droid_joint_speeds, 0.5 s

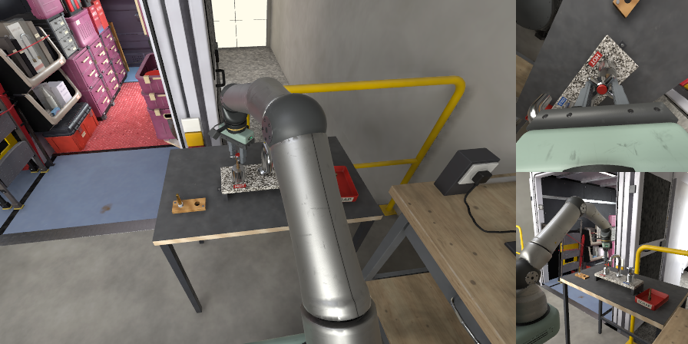R joints -6 44 7 71 -6 65 59, 664 111 180, 1 0 -100, 72 70 1, 34. Torso joints 540. Base. Head -8 44. Camera 14 138 736, 71 -10 -70, -15 -99 0

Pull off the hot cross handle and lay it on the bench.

[0.03, -0.34, -0.02, 0.99, 0.02, -0.66, 0.01, 0.78, 0.000, 0.000, 0.000, 0.000, 0.00, 0.00]
